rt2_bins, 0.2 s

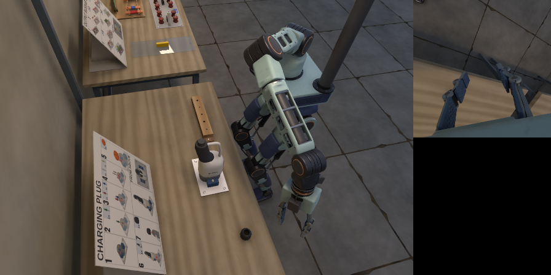R 254 626 99, -3 24 -97, -61 76 20, 66. Base. Camera 646 880 999, -18 -58 -79, -97 24 4

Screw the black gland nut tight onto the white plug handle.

0 165 119 125 117 119 153 132 128 128 128
